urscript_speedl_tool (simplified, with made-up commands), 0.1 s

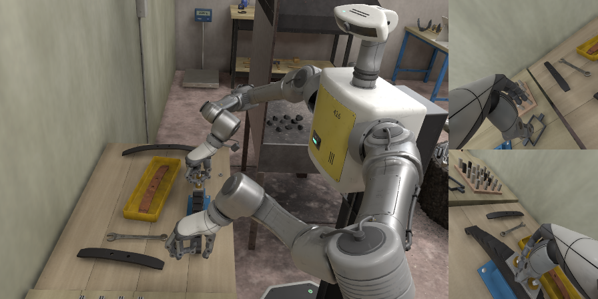R -54 781 1064, 1 100 0, -92 0 -39, 3, tips 18 37 122, 19 66 124, 7 48 69, -11 46 62. L -46 705 658, 0 100 0, 100 0 2, 50, tips 13 -17 134, 26 -84 135, 7 -84 135, -11 -44 72. Base. Camera 939, 3 52 86, 100 -5 0

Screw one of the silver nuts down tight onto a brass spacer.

right: speedl(in_tool([0.000, 0.000, 0.000, 0.00, 0.00, 0.00]), a=5)
right: rq_move(255)
right: set_thumb([0.000, 0.000, 0.000])
right: set_index([0.000, 0.000, 0.000])
right: set_middle([0.000, 0.000, 0.000])
right: set_ring([0.000, 0.000, 0.000])
left: speedl(in_tool([0.000, 0.000, 0.000, 0.00, 0.00, 0.00]), a=5)
left: rq_move(131)
left: set_thumb([0.000, 0.000, 0.000])
left: set_index([0.000, 0.000, 0.000])
left: set_middle([0.000, 0.000, 0.000])
left: set_ring([0.000, 0.000, 0.000])
set_base([0.000, 0.000, 0.00])
